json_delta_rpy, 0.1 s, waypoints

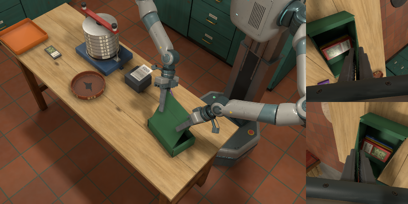R 656 31 170, 44 41 -80, -88 -1 -48, 9. L 659 169 170, 44 -40 -80, 87 -1 49, 9. Base. Camera 1237 700 1420, -36 -47 -80, -81 59 2

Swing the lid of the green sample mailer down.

{"right": {"position": {"x": -17.4, "y": 2.3, "z": -13.1}, "rotation": {"roll": 0.5, "pitch": -11.9, "yaw": -0.1}, "grip": 0.08}, "left": {"position": {"x": -16.9, "y": 0.0, "z": -13.2}, "rotation": {"roll": -0.7, "pitch": -7.5, "yaw": 0.0}}, "base": {"forward": -0.1, "left": 0.5, "turn_left": 0.0}}
